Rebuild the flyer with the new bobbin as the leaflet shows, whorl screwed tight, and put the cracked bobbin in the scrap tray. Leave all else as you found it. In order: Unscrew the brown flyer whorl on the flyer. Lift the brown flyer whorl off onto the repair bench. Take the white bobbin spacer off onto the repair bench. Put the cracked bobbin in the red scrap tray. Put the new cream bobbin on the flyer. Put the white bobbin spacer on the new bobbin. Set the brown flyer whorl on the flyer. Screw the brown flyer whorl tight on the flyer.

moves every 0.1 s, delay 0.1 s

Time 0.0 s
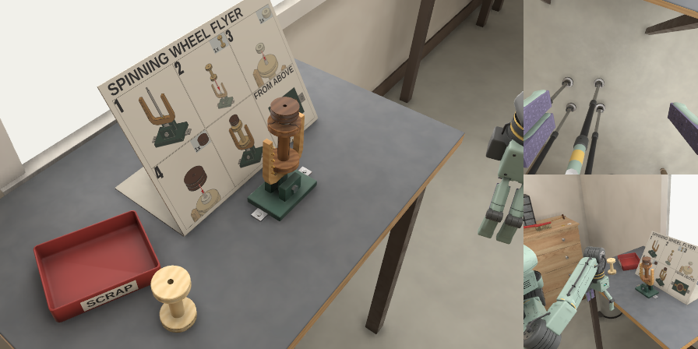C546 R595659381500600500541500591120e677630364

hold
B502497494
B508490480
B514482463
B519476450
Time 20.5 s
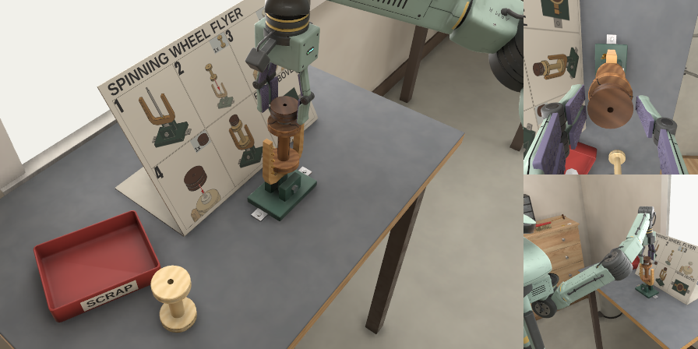C546 R513640420500600500579500439058e598605405

hold
hold
hold
hold
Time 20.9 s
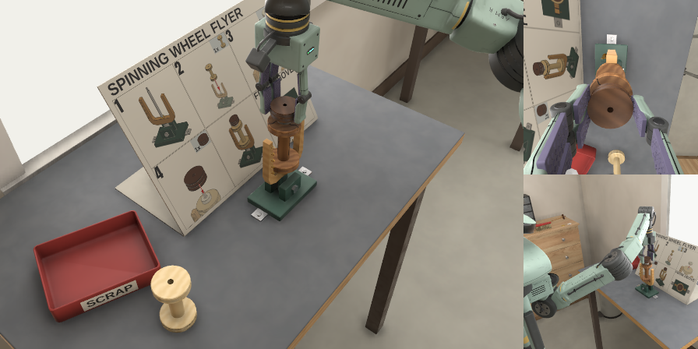C546 R513640420500600500580500439046e598605405

hold
R500500500500500500493
R500500500500488500504
R500500500500466500500
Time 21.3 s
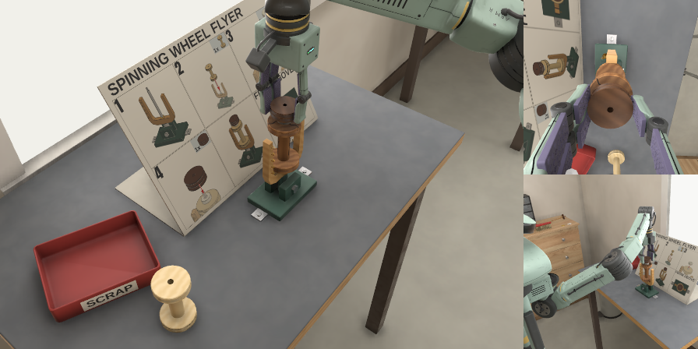C546 R513640420500600500581500441046e598605405

R500499500500450500500e498510505
R500499500500444500500
R500499500500443500500e497510504
R500499500500443500500
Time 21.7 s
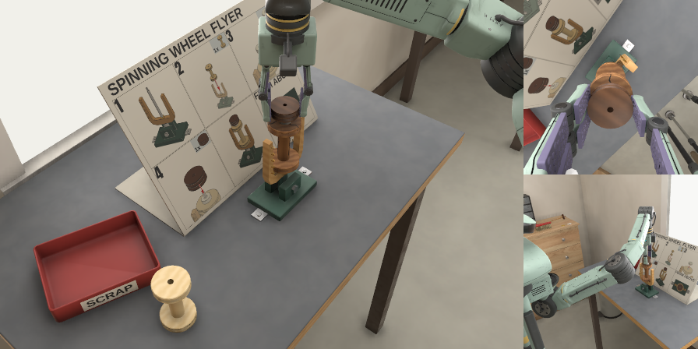C546 R513640420500600500600500509046e597609407

R500499500500444500500e497509503
R500499500500443500500
R500499500500443500500e496508503
R500499500500444500500
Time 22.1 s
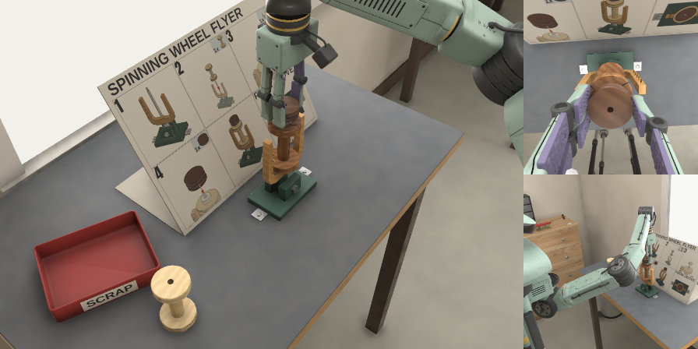C546 R513640420500600500560500580046e596613408

R500499499500444500500e500498499
R500499499500444500500e501494498
R500499499500443500500
R500499499500444499500e497504501
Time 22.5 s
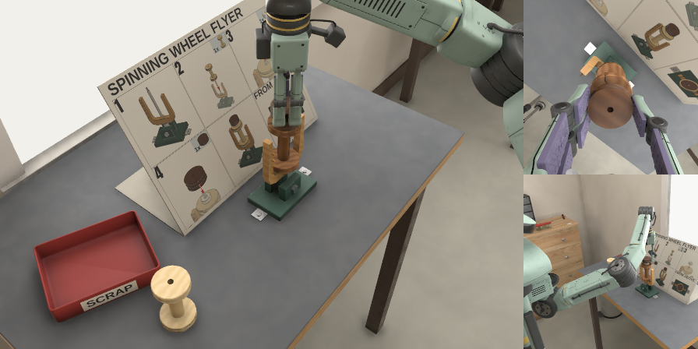C546 R513639420500600500482500598046e596614409

R500499499500443500500e502495498
R500499499500443500500
R501499499500443500500e499503501
R501499499500444500500e501497499
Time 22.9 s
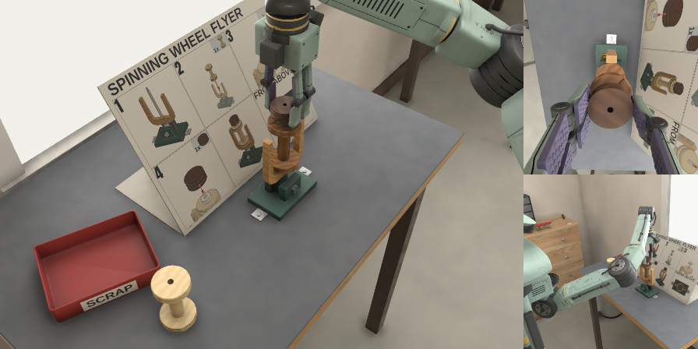C546 R513639420500600500415500553046e595614409

R501499499500444500500e502495499
R501499499500443500500
R501499499500442500500e497505502
R501499500500444500500e502495498
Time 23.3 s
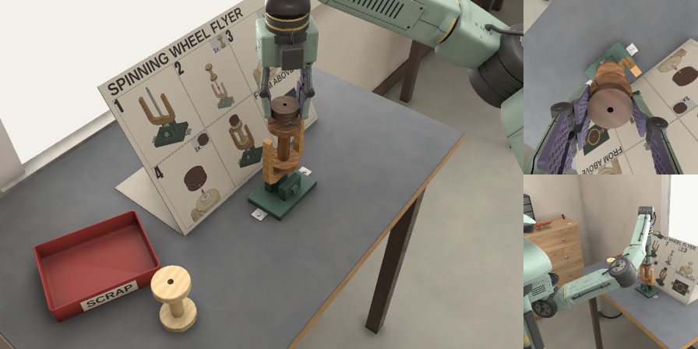C546 R513639420500600500404500473046e595615409

R501499500500443500500e502495498
R501499500500443500500
R501499500500456500500
R501499500500479500500e499501501
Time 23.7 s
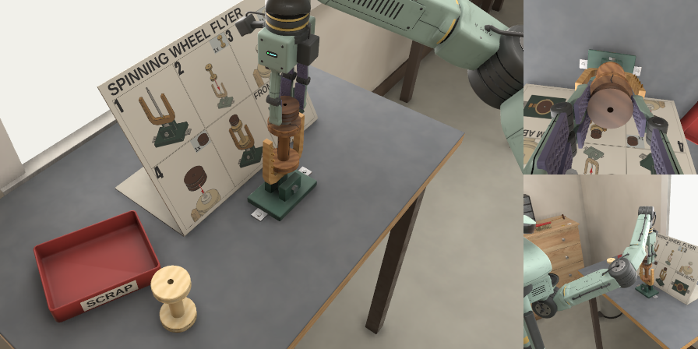C546 R513639420500600500454500411046e595615409

hold
hold
hold
R501499500500500500512
hold
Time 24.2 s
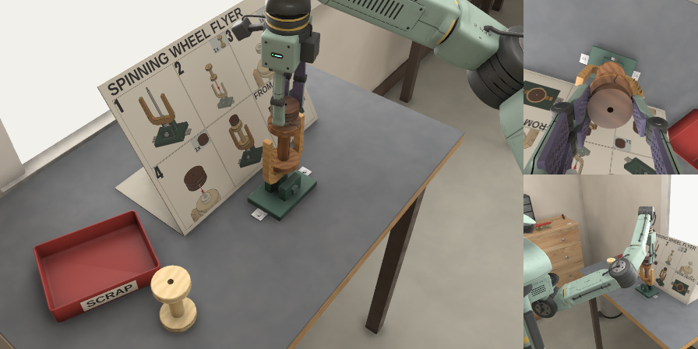C546 R513639420500600500464500407046e595615409

hold
hold
hold
hold
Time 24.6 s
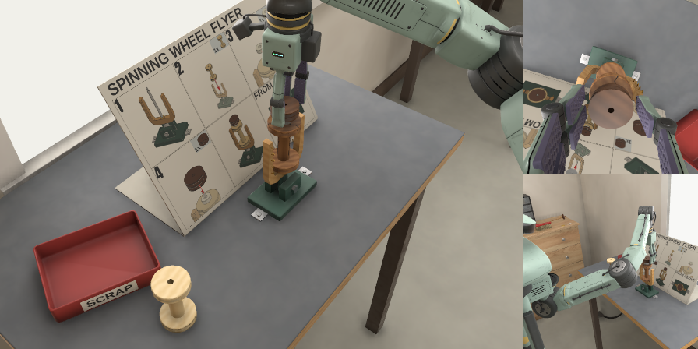C546 R513639420500600500464500407058e595615409

R500500500500512500500
R499500500500535500500e501495498
R500500500500551500500
R500500500500556500500e503491497
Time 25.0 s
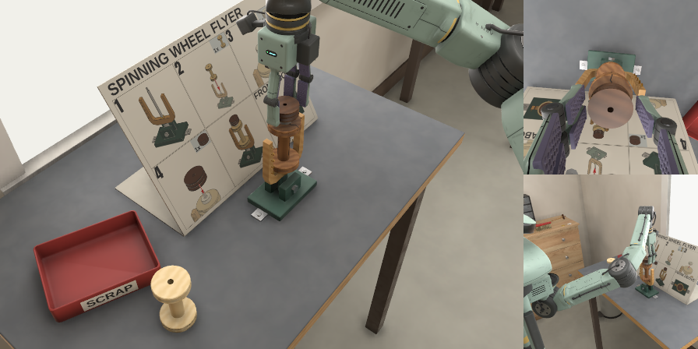C546 R513639420500600500435500424058e595615409

R500500500500556500500
R500500500500557500500e504489496
R500500500500557500500
R500499500500557500500e504488495
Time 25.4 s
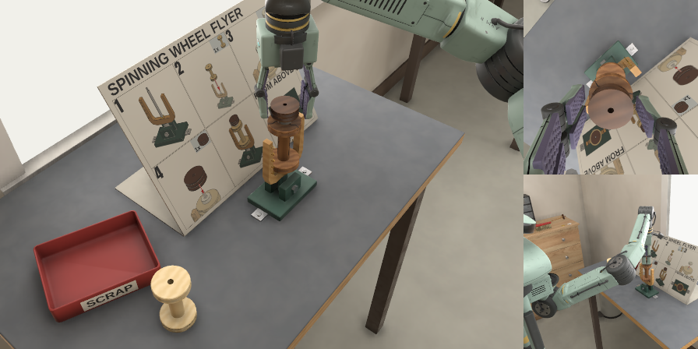C546 R513639420500600500400500497058e596611408

R500500500500556500500
R500500500500556500500e504488494
R500500500500556500500
R500499500500556501500
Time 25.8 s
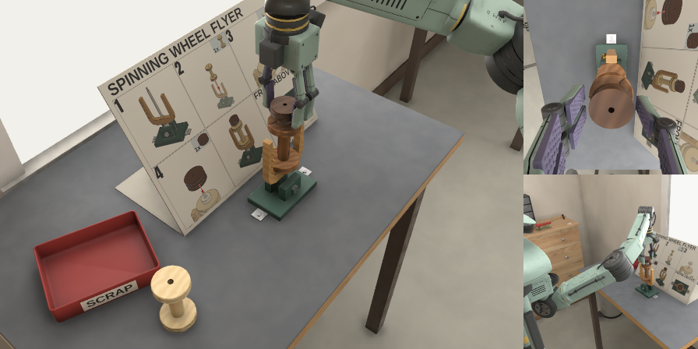C546 R513639420500600500430500571058e598606406

R500500500500556501500e501499500
R500500500500557500500
R500500500500556500500e499502501
R500500500500556500500
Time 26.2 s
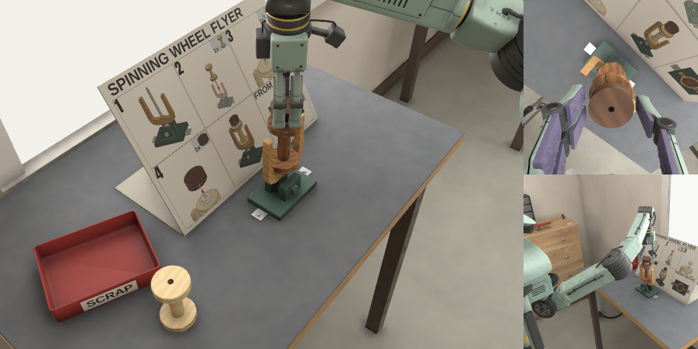C546 R513639420500600500505500600058e598604405

R500501500500557500500e499502501
R500500500500557500500
R500500500500557500500e500500500
R500499500500556500500e500502501
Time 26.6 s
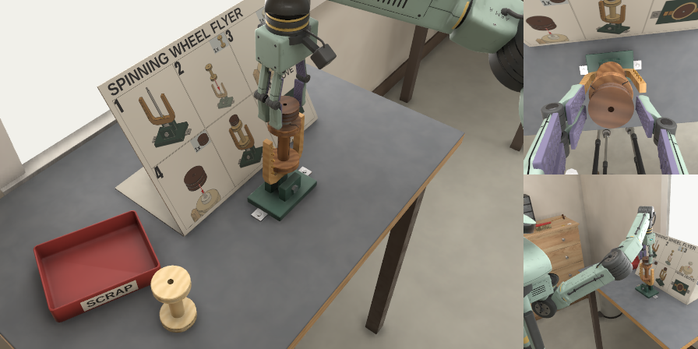C546 R513639420500600500577500564058e598605405

R500500500500557501500
R500500500500557500500e502500499
R500500500500556500500
R500500500500557500500e500500500
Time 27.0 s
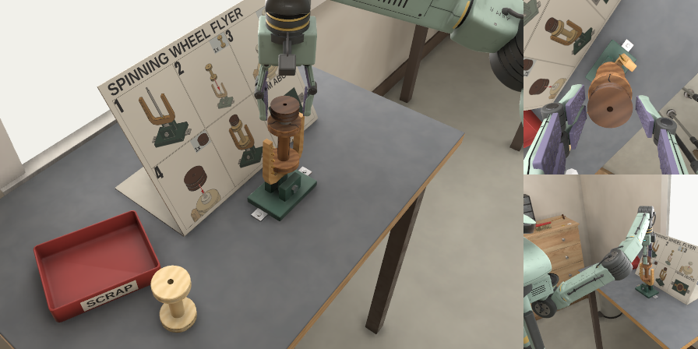C546 R513639420500600500599500485058e598604405

R500500500500544500500e499506503
R500500500500521500500
hold
hold
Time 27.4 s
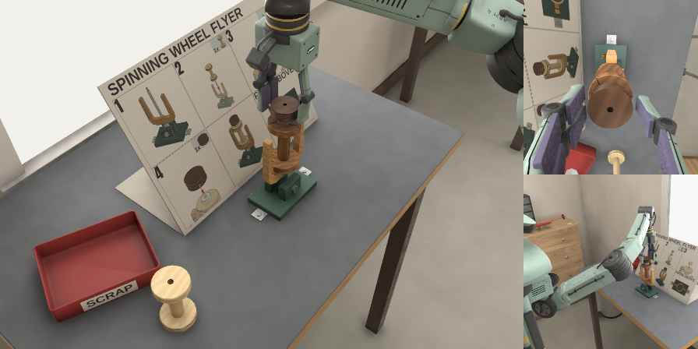C546 R513639420500600500579500439058e598606405

R500500500500500500483
hold
hold
hold
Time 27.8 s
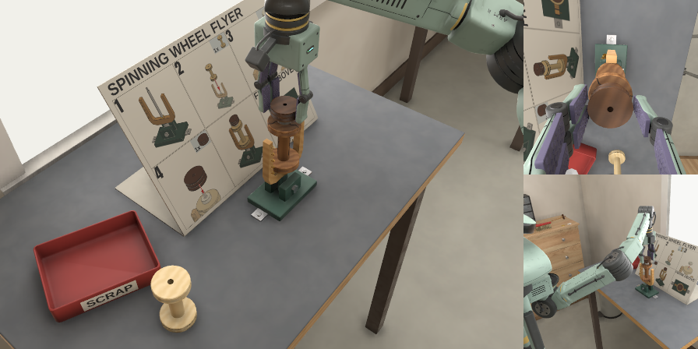C546 R513639420500600500579500439048e598605405

hold
hold
R501500500500500500493
R501500500500500500504
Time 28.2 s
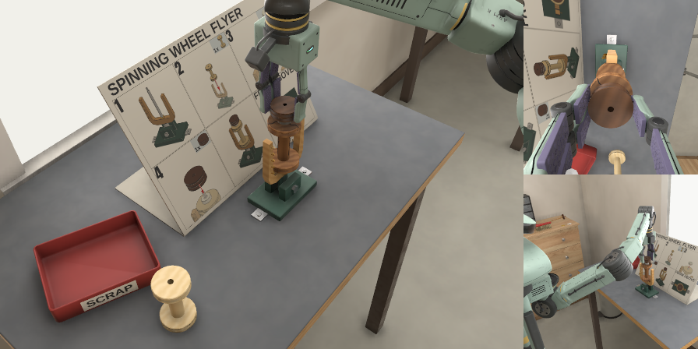C546 R513639420500600500579500439046e598605405

R500500500500487500500
R500500500500465500500
R500500500500450500500e498510505
R500500500500444500500
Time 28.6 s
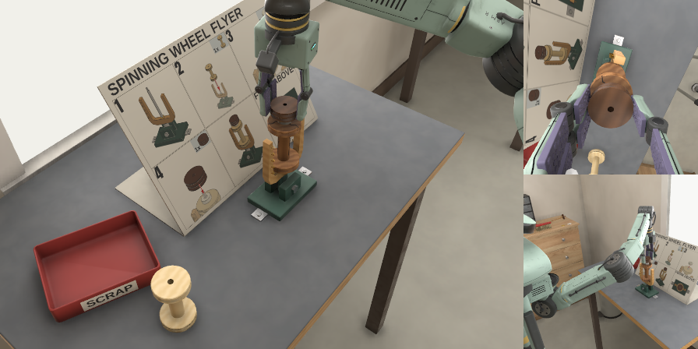C546 R513639420500600500595500467046e597607406

R500500500499443500500e497509504
R500500500499443500500
R500500500500443500500e497509503
R500500500500444500500
